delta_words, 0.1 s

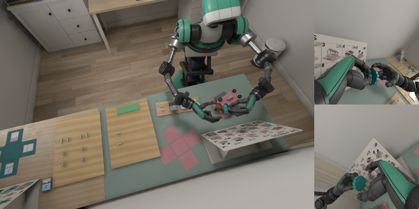R 310 789 337, 99 -3 11, 11 10 -99, 74, tips 15 2 124, 23 91 126, 6 91 125, -10 40 66, -22 40 59. L 383 782 343, -89 45 2, 4 5 100, 9, tips 16 -35 124, 24 -58 125, 7 -60 126, -10 -43 56, -22 -42 51. Base. Camera 1021, -3 90 43, 100 4 0

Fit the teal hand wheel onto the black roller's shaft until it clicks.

R right 10 away 1 tipnear 1 cw 1 tipright 1 close 1t500500500m500500501r500500500l500500499 L right 0 close 9t502480493i498509497m499511495r500500500l500500500 B500500500
